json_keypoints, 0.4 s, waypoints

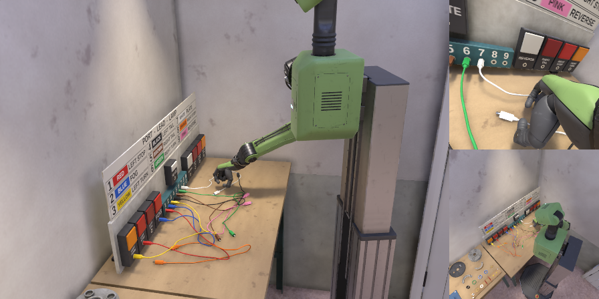R 361 -457 29, 25 13 -96, 64 -76 6, 13, tips 17 28 107, 17 67 107, 7 43 74, -10 40 66. Base. Camera 346 1152 877, 0 -92 -39, -100 2 -4
{"arm": {"points": [331.2, -472.6, 143.9, 351.0, -444.3, 27.8, 371.9, -469.1, 29.9], "thumb": [17.4, 27.6, 106.6], "index": [17.3, 66.8, 107.4], "middle": [6.6, 43.4, 74.0], "ring": [-10.2, 40.0, 65.8]}, "base": [0.0, 0.0, 0.000]}

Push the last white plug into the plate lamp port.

{"arm": {"points": [346.2, -459.8, 147.2, 365.0, -438.0, 30.0, 380.9, -456.7, 31.7], "thumb": [17.4, 32.1, 106.6], "index": [18.4, 59.7, 108.0], "middle": [6.6, 43.5, 74.2], "ring": [-10.2, 40.2, 65.7]}}
